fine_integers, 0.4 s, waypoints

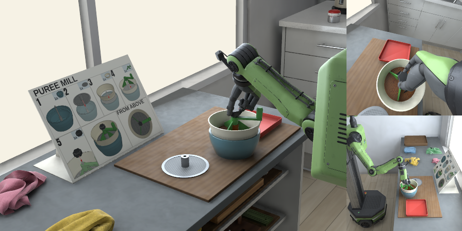R 582 -416 147, 37 17 -91, -16 -96 -24, 16, tips 15 25 124, 15 69 125, 7 43 73, -10 40 65. Base. Camera -189 808 764, 59 -70 -40, -78 -62 -5
58237,-41588,14737,-28675,2973,-5286,1589,1516,2507,12443,1488,6893,12532,656,4298,7301,-1000,4042,6467,0,0,0

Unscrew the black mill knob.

58470,-41635,14853,-28931,108,-1871,0,1667,4575,11818,1785,4880,11859,661,4305,6837,-999,4042,6040,-3,0,0
